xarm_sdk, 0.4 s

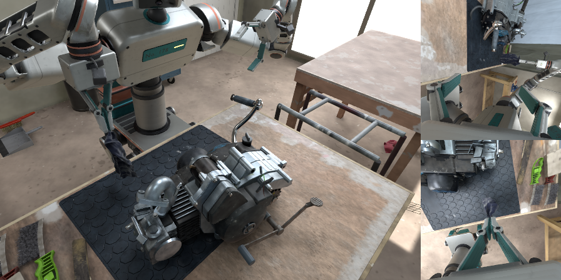R 533 -423 246, 0 0 -100, -1 -100 0, 2. L 500 126 259, 4 -86 -52, -11 -52 85, 144. Camera 1092 -624 654, -54 55 -64, 69 72 3
right.set_servo_cartesian([532.9, -423.3, 245.6, -179.9, -0.1, -0.3])
right.set_gripper_position(10)
left.set_servo_cartesian([499.8, 125.9, 259.2, 121.3, -6.4, -1.4])
left.set_gripper_position(847)

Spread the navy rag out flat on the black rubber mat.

right.set_servo_cartesian([534.4, -449.6, 209.7, -180.1, -0.1, -0.3])
right.set_gripper_position(2)
left.set_servo_cartesian([499.8, 126.0, 259.2, 121.3, -6.4, -1.3])
left.set_gripper_position(850)
